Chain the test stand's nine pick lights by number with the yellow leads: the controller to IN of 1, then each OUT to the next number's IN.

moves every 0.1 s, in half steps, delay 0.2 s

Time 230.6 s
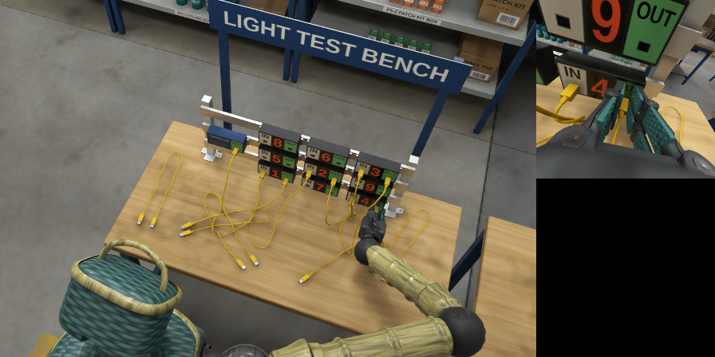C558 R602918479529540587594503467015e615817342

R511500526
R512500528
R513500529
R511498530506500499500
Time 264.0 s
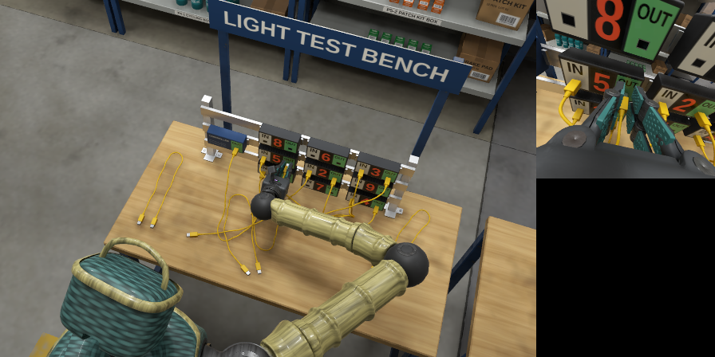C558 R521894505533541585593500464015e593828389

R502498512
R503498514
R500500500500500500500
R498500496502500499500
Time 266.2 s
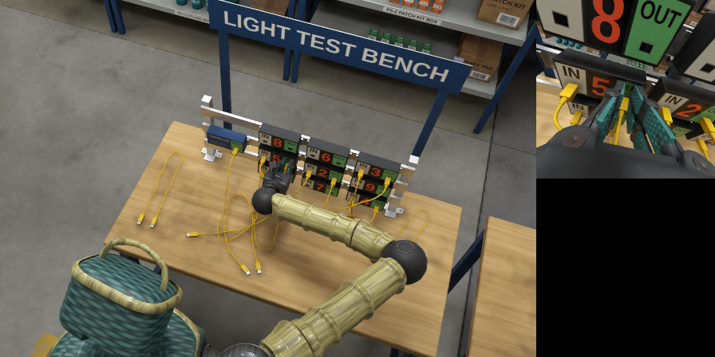C558 R522895508532544584593500464015e592827390

R501496502
R499496498
R497496495
R496496493
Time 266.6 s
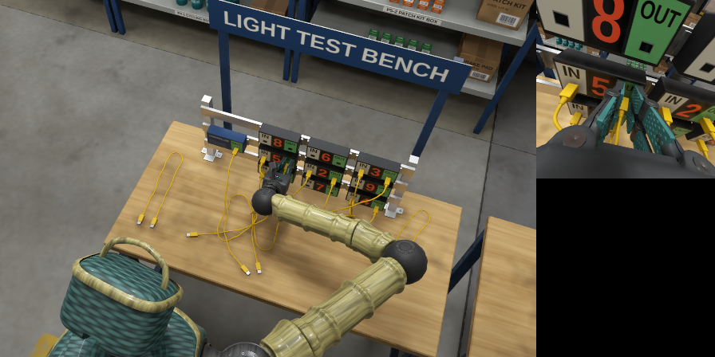C558 R522895508533542584593500464015e592827390

R496496493502500499500
hold
hold
R498496496
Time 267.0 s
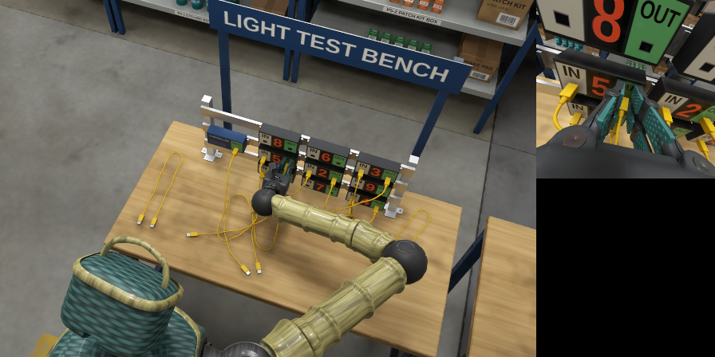C558 R522895508533541585593500464015e592827390

R500496500
hold
R500496500
hold
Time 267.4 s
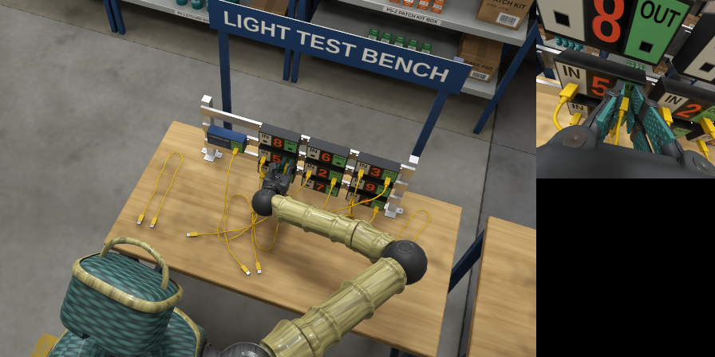C558 R522895508532542585593500464015e592827390

hold
hold
R499498498500500500500
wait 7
R499498498500500500521
R500498500502500499500
R500496500
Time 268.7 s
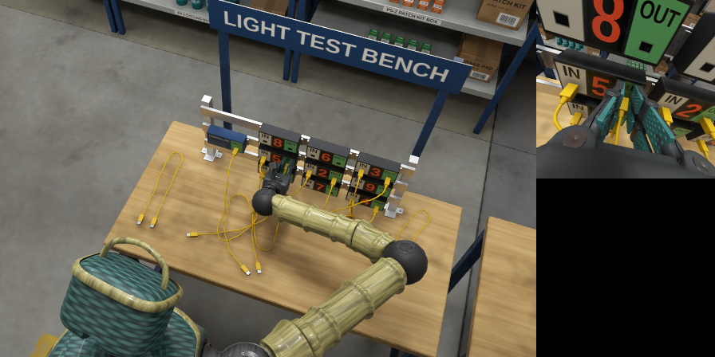C558 R522895508532542585594500465017e592827390

hold
hold
R497500499
R496498493
R491496478
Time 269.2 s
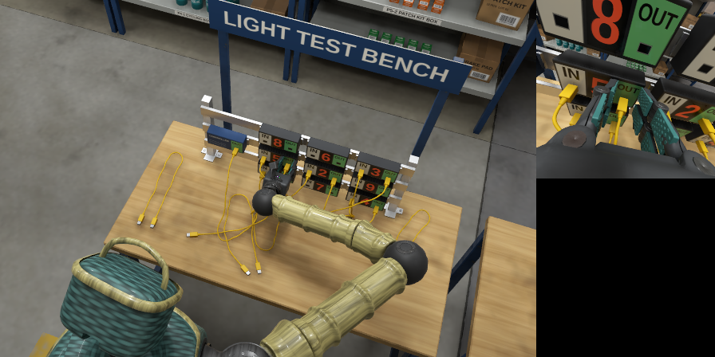C558 R522894508532541585593500465036e592827390

R484490461
R474484441502496499500
R459482433502486499500
R432492443504462500500
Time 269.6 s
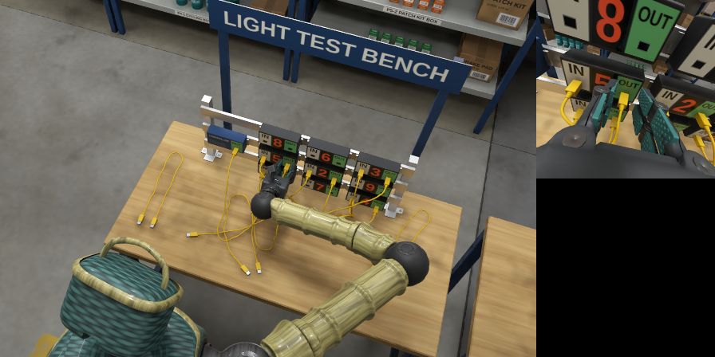C558 R519893502532541585594500465036e594826387

R408504457507436501500
R393514463509422500500
R391522464505418497500
R393532463501416493500
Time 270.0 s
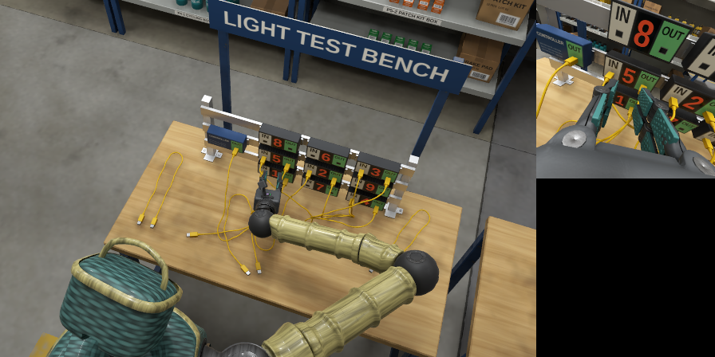C558 R503892490501538593600501499036e600825379

R393540463498414488500
R392550461494414485500
R393558463490416480500
R396566464488420477500
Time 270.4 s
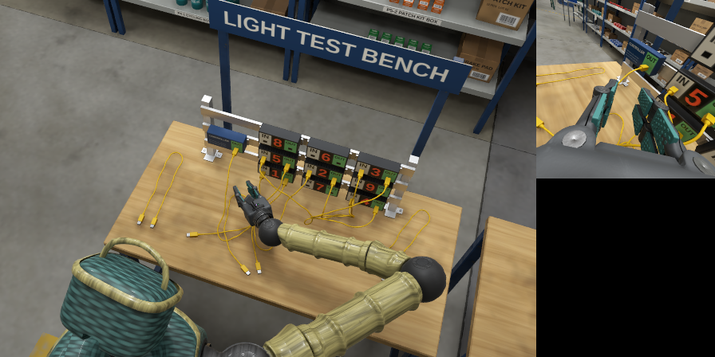C558 R483898483455538581586496550036e601824378

R400570464486424473500
R410570465485432472500
R422566471485442472500
R436560477486452473500
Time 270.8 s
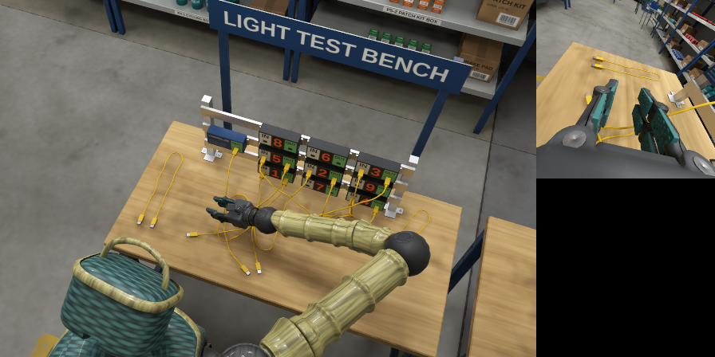C558 R458914473424555535536492593036e583813402

R450550481490460476500
R462538484492470480500
R471528488493478486500e437482544
R481516494495486491500e459494526
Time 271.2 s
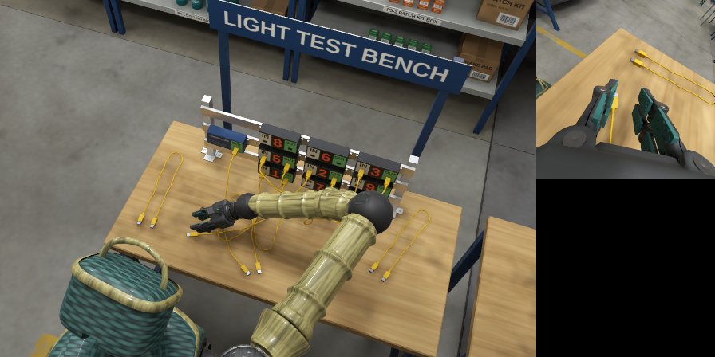C558 R446926468428570504502497600036e562804421

R488512495497492495500e472496516
R494508497498496496500e486496507
R496498500501498497500
hold
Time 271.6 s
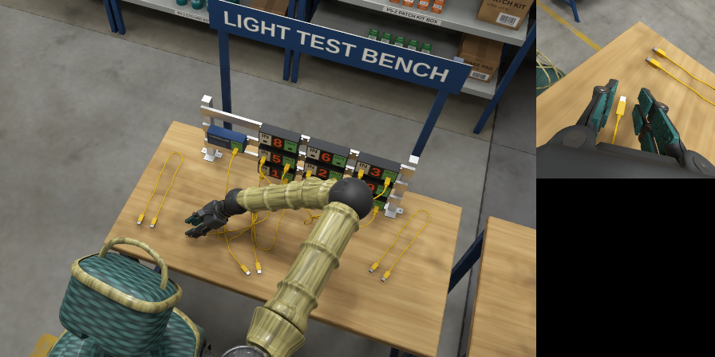C558 R442930467433574494492500600036e555804425

hold
hold
R500504500500500500489
R501518502
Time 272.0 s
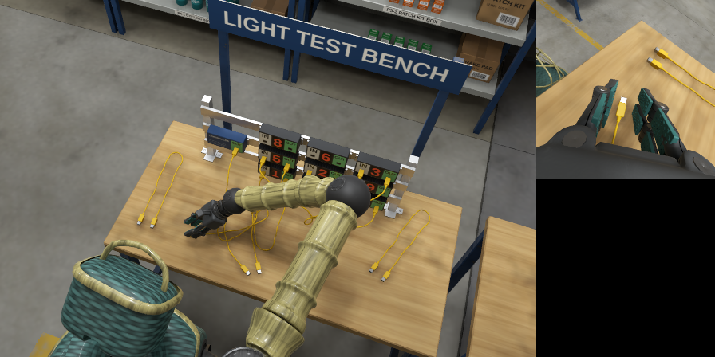C558 R442930466433574494492500600036e555803425

R503534501500502500500
R502532499
R502522499
R500510500
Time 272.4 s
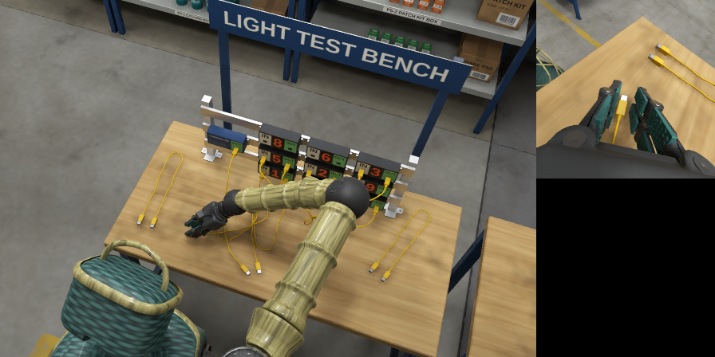C558 R442935466433574495492500600025e554808425

R500506500
hold
hold
R499500498
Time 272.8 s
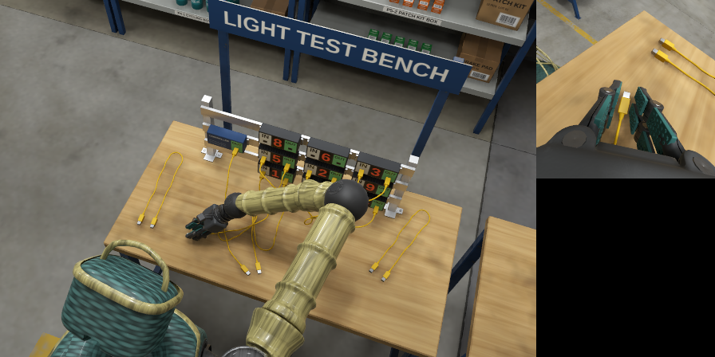C558 R442937467433574495492500600025e554809425

hold
hold
hold
R500500500500500500490
hold
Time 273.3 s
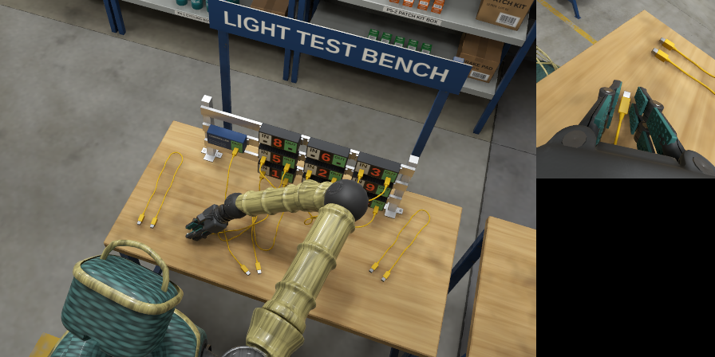C558 R442937466433574495493500600025e554809425

hold
R498500501500500500497
hold
hold
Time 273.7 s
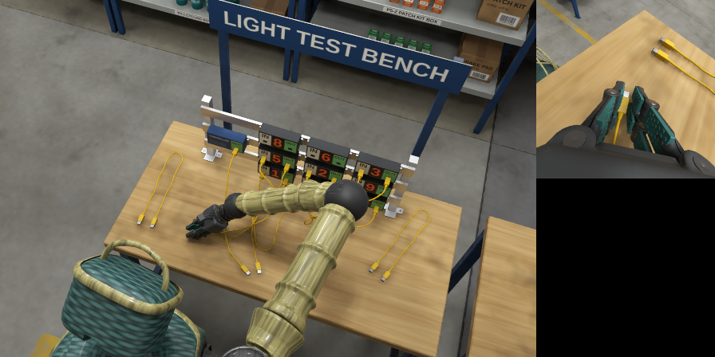C558 R442937466433574495493500600016e554809425

R500500500500500500496
R500500500500500500509
hold
hold
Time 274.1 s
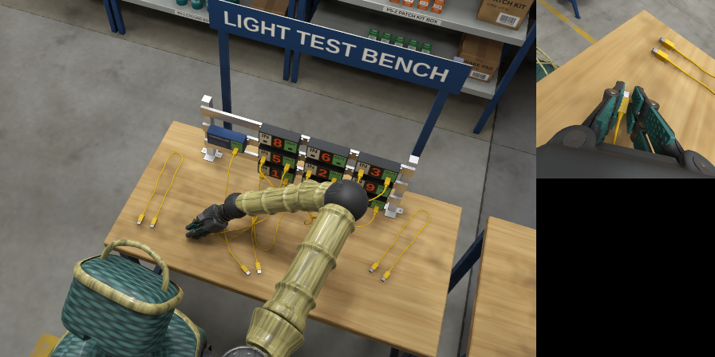C558 R442937467433574495492500600016e554809425

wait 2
R502472495501506502500
R506448490501516506500
R519450479501538515500
R528468467503558523500
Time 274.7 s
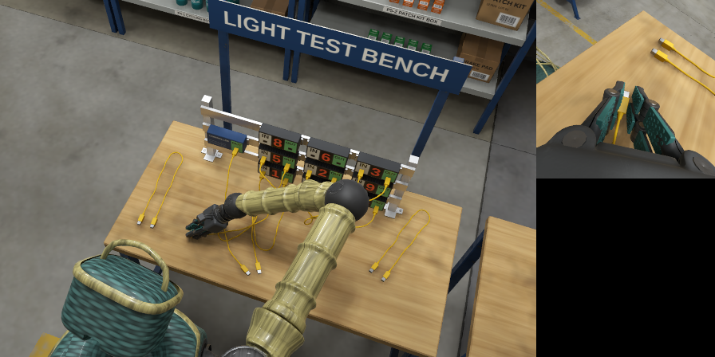C558 R443933466432574498496500600016e558805423

R536482461508572529500
R542492460511578530500e612610395
R541500461516576526500e579602414
R535504464516572523500e545604434
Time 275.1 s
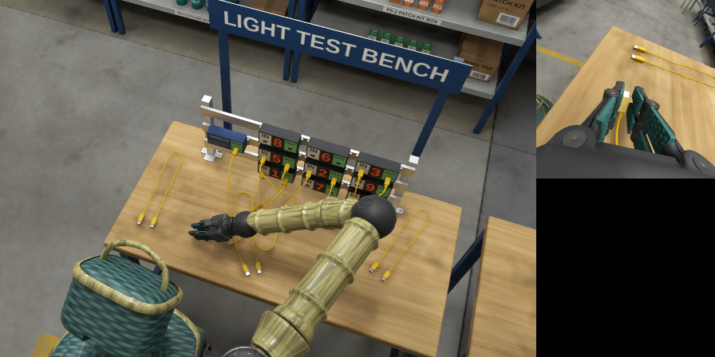C558 R449927459428561533541499591016e580818405

R532512466517568520500e527614443
R532520466520566517500
R528528476521556514500
R514536497520540512500
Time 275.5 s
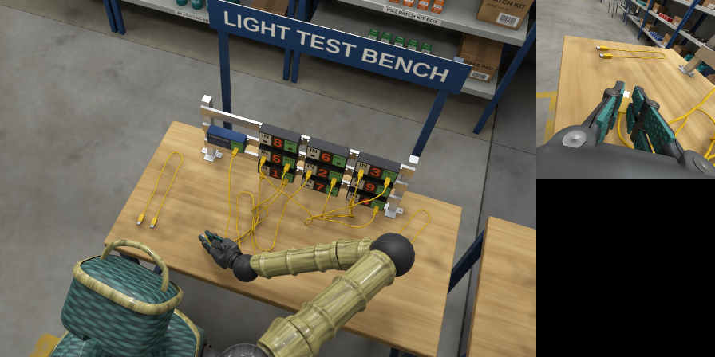C558 R457929451448545573581500558016e587840393

R498540517518524509500
R489534531
R488526529
R492518520
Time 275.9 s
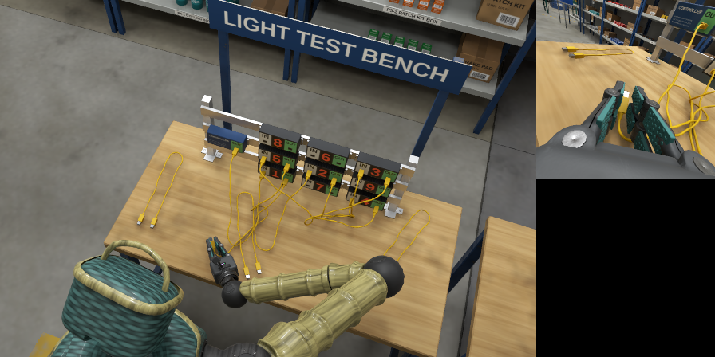C558 R459936452467531589594500535016e581857392

R494512510
R496510505
hold
hold
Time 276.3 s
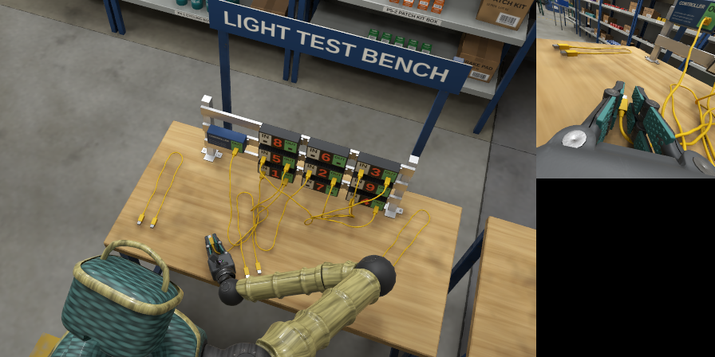C558 R458939456467530589594500535016e579858394

hold
hold
R500504500500500500490
hold
hold
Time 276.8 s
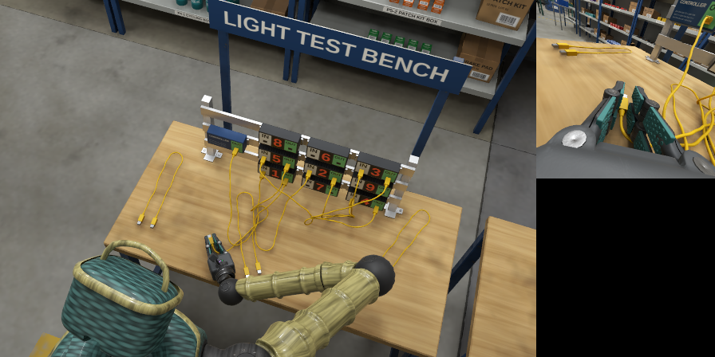C558 R458939456467530589594500535016e579858394

hold
hold
R498502501
R500490500
R503464501
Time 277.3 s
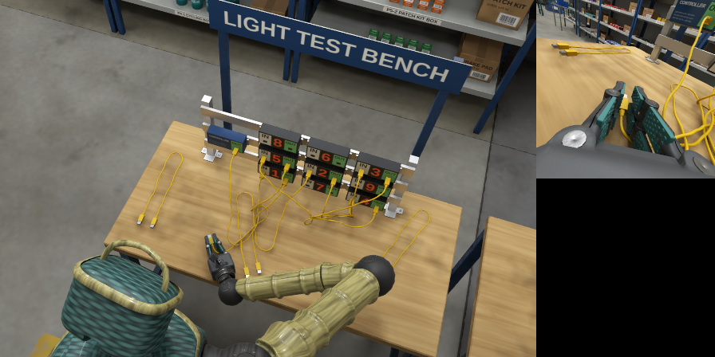C558 R458939456467530589594500535015e579858394

R513440504498504501500
R533426512498510501500
R555420519500514500500
R567412524502518499500
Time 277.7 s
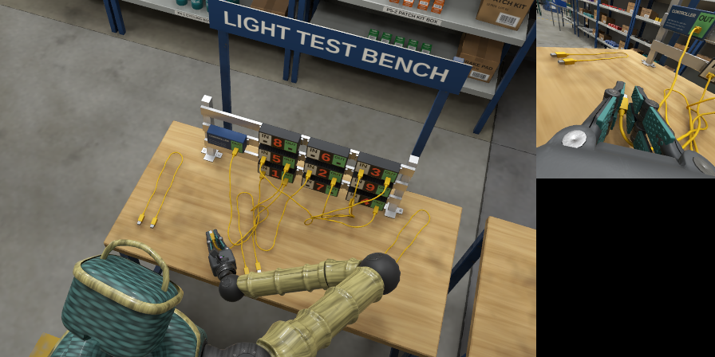C558 R461928458470531590595501531015e583851392

R575410527502520499500
R577412528500522500500
R579416527500522500500
R580418528502522499500
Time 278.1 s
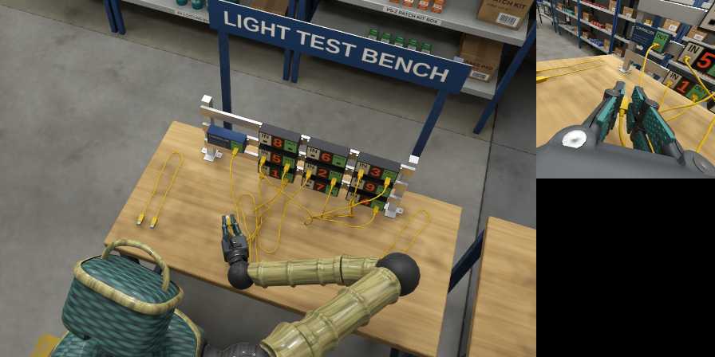C558 R478909463483531594598500517015e593838386

R584422531502524499500
R588424531500524500500
R591428532500524500500
R593434531500526500500
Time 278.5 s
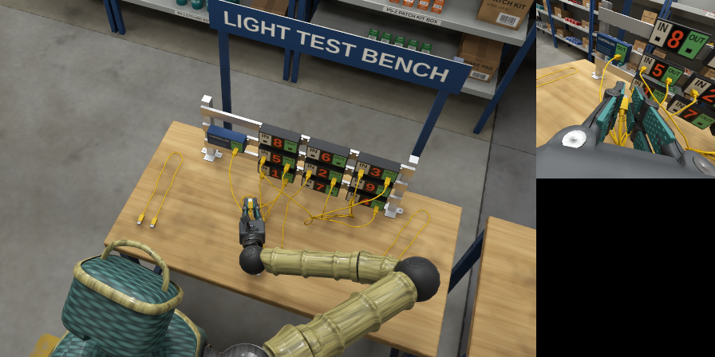C558 R496891470500531595600500500015e601827377

R595438532500528500500
R599446534500528500500e518476466
R597454535502526499500
R589462533502524499500
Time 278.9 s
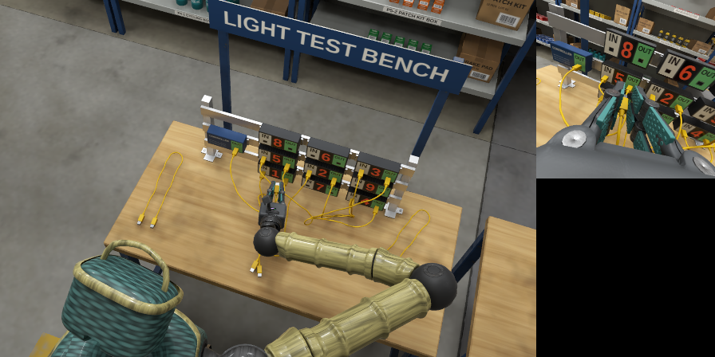C558 R515879477516531594599500483015e605820371

R575472536500520500500
R556482543500514500500
R537490546499508498500
R521496541499504498500
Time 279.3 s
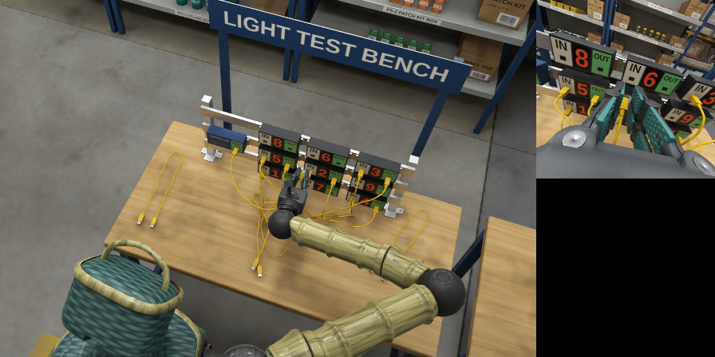C558 R535872486532531590594501466015e608815366

R511498530
R506498520
R503498510
R500500504
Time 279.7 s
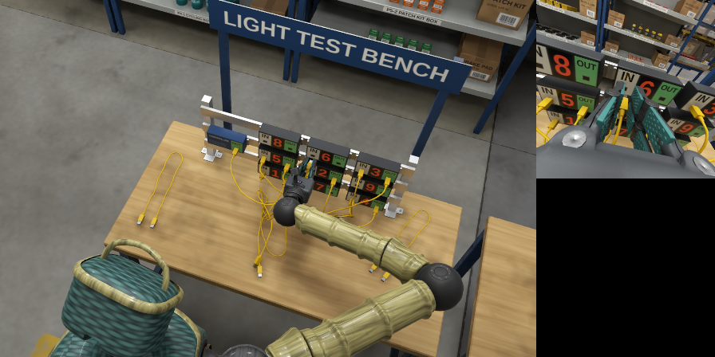C558 R539871493534531589594500465015e606814369

R499500503
hold
hold
hold
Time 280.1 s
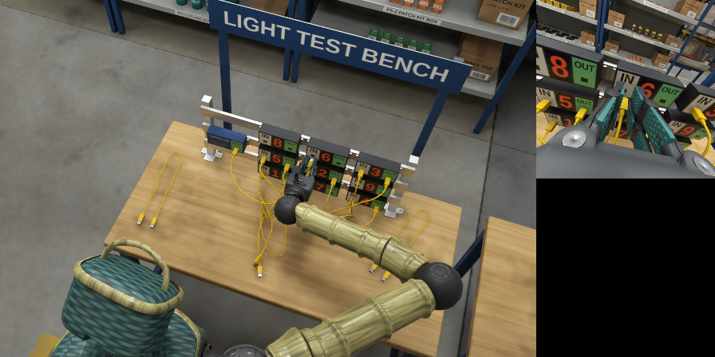C558 R539871494534531589594500465015e606814369

hold
R498498501
R497498504503500501500
R497500508
R500500509
R501500511502500499500
R501500511
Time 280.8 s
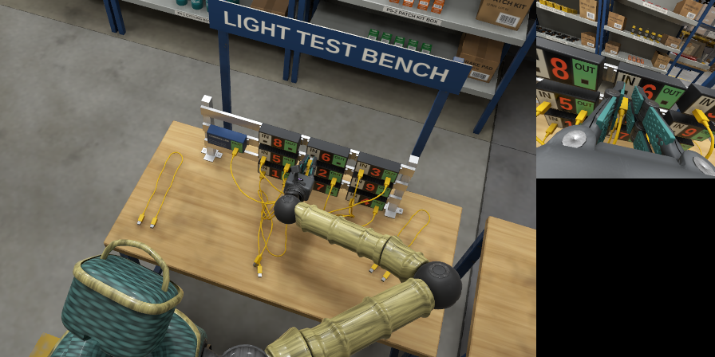C558 R539871496533530589594501465015e606815370

R502500508
R502498508
R502498508
R503498510
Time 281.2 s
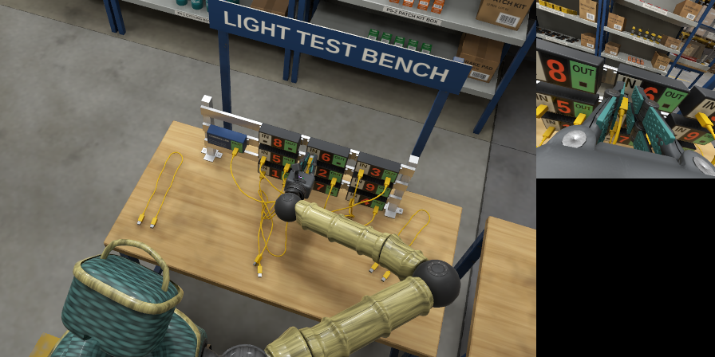C558 R540872498534529590594501465015e605815371

R504498512
R503498514
R504500516
R504500516
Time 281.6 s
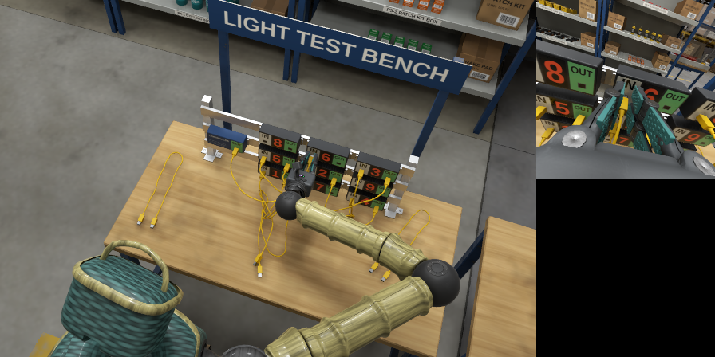C558 R540872499534530589594501465015e605814371

R506500520
R507500523
R509500527
R510500528
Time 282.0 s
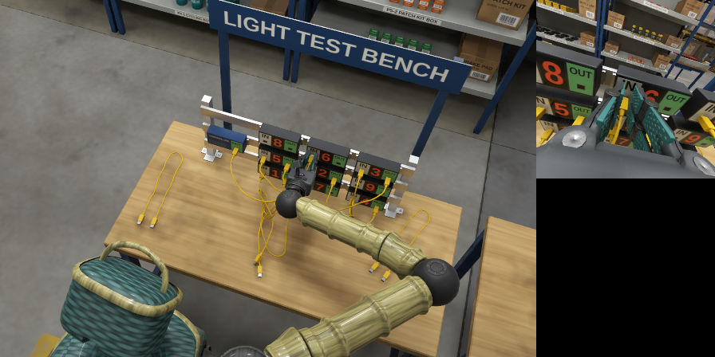C558 R540871500533531589594500465015e605814372

R508500525
R507500521
R506500517
R504500512
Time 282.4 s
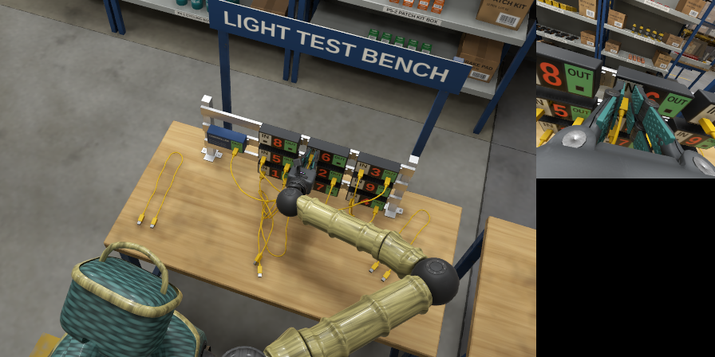C558 R540871501533531589594500465015e605814372

R502500508
R500500504
R498500501
R497500499
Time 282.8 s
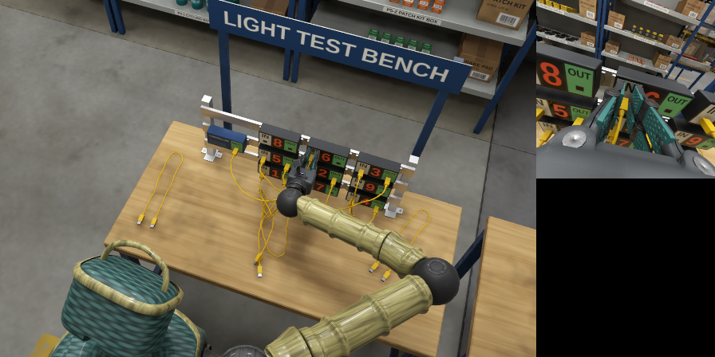C558 R540871501533530589594501465015e605814372

hold
hold
R497498499500500500521
hold
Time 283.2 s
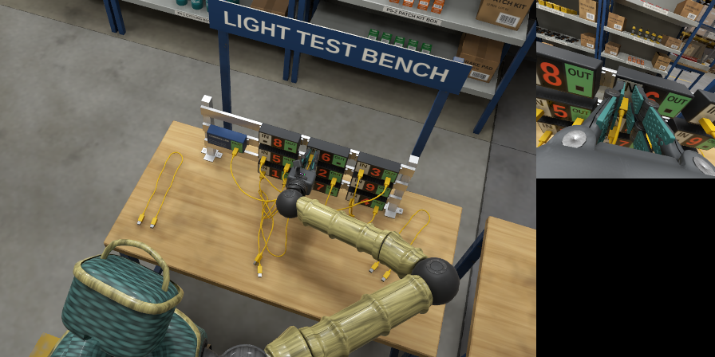C558 R540872501533529590594501465015e605814372

hold
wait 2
R499500498
R494498489
R488494472
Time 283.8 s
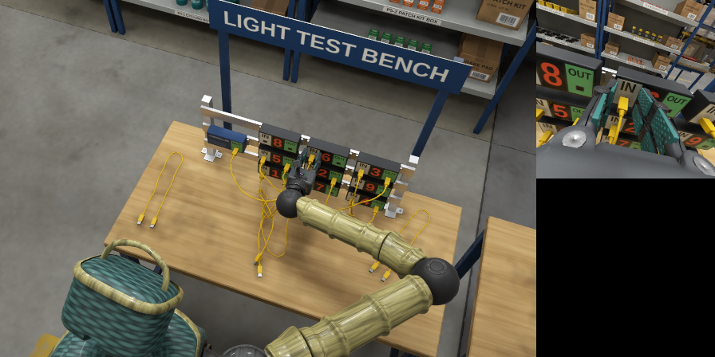C558 R540871500533529590594501465036e605814372

R483488450498500501500e513506473
R480482431496498500500e518498461
R486486424483488502500e527482439
R501500428462476504500
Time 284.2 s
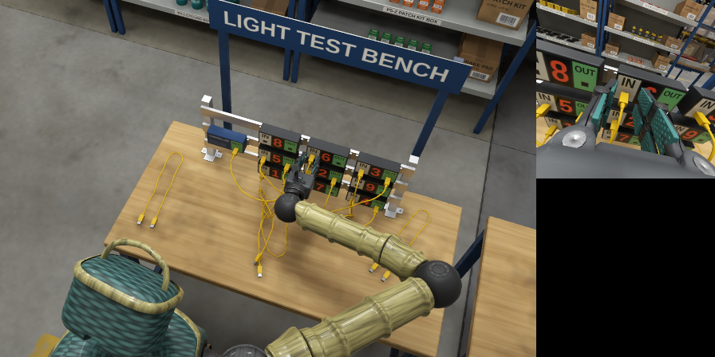C558 R538870492533531589594501465036e608814366

R511512434449466506500
R514512441447464507500
R515512447449466506500
R515514450451466505500
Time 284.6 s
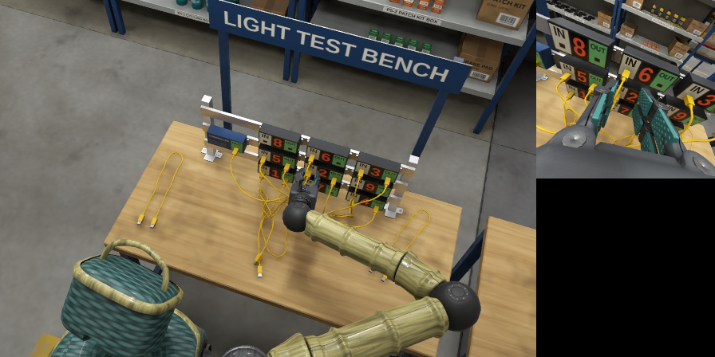C558 R538870477515556582599496484036e614807347

R518516448455462501500
R524518442459458499500
R530522440460454496500
R532526441465448493500
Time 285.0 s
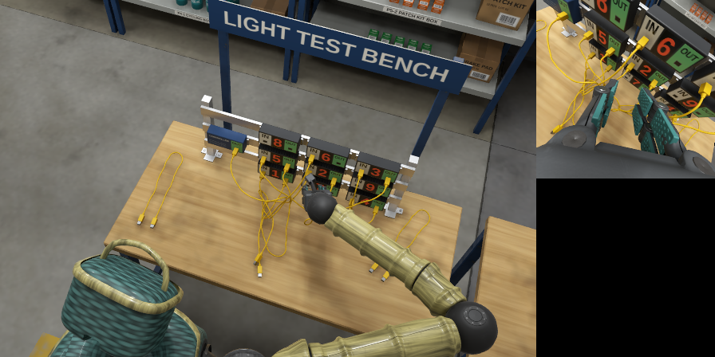C558 R542874465495580559599497513036e617803335

R534530440471444492500
R539534440478440493500
R547538442486436494500
R552542444493434495500
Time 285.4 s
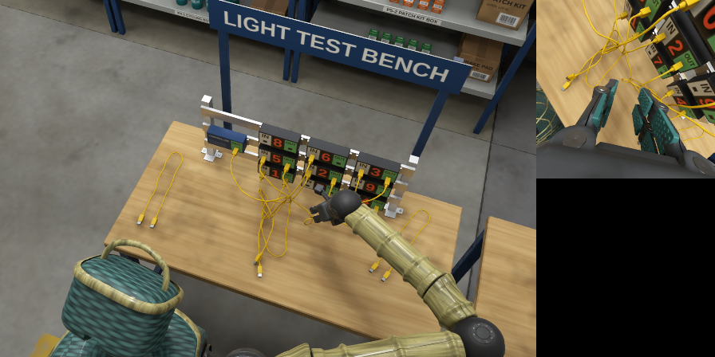C558 R550880452481592534586499550036e618804327

R554546452496434497500
R555550458497434499500
R558556463497432499500e503516494
R561560471498430501500
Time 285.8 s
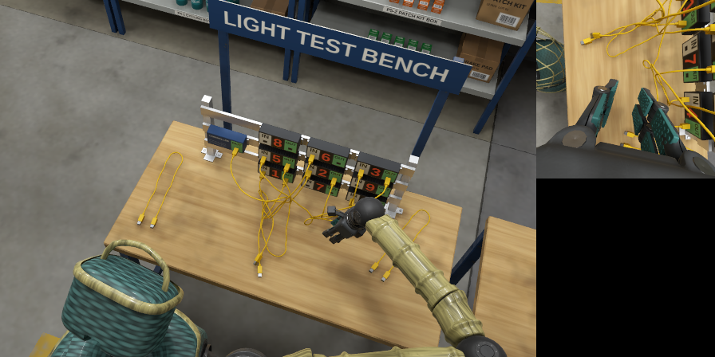C558 R561889440470594518552500586036e619807319

R564562476499430503500
R566564484499430507500
R566568488498430510500
R568570496497432511500
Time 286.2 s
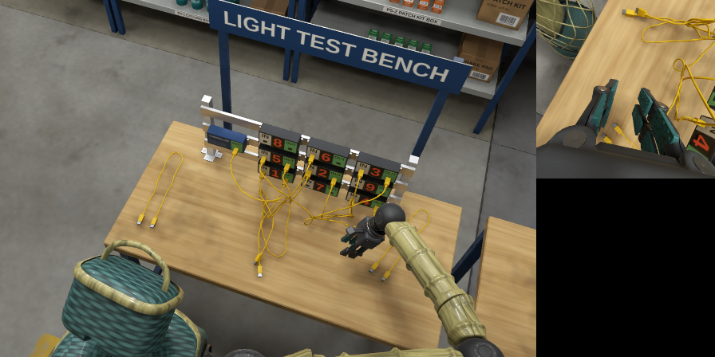C558 R575903434463593500502501600036e619809324

R569572503497434511500
R563568508496440509500
R556560512496450505500e480520583
R544546511496460502500e482522566
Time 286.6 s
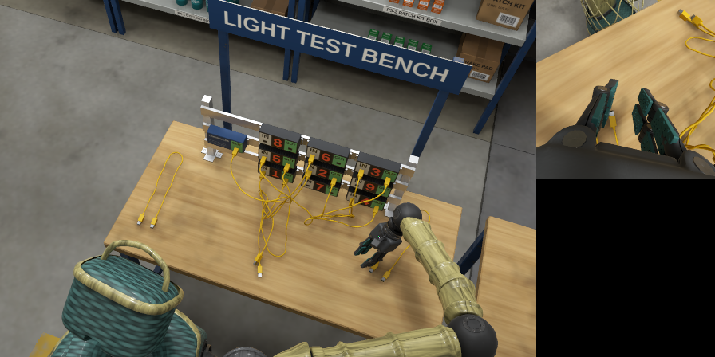C558 R591919433459589478453501588036e616811342

R531534509498470501500
R519522506500480500500
R511512503500488500500
R507506501500492500500
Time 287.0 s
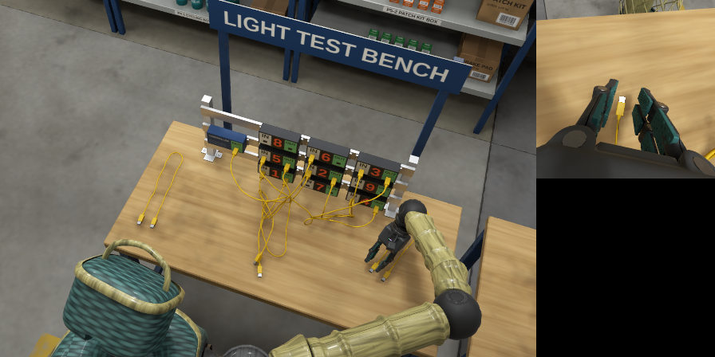C558 R600928435464587465431500572036e613815353

R503502501
R500500500499498498500
hold
hold
